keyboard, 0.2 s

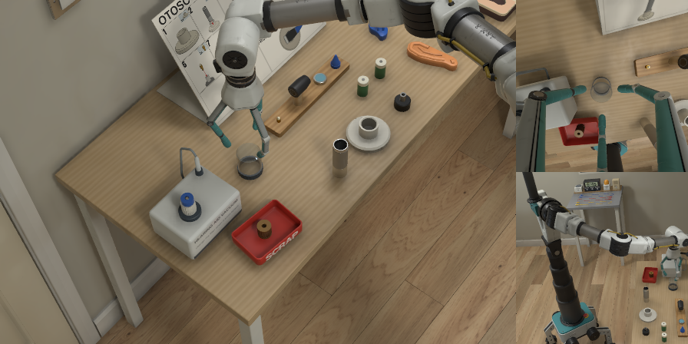R -106 1464 1109, 0 100 -1, 99 0 11, 71, tips 0 -42 199, 37 21 199, -36 21 199. Base. Camera 2350, -5 82 57, 100 6 0

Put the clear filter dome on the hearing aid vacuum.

> f2
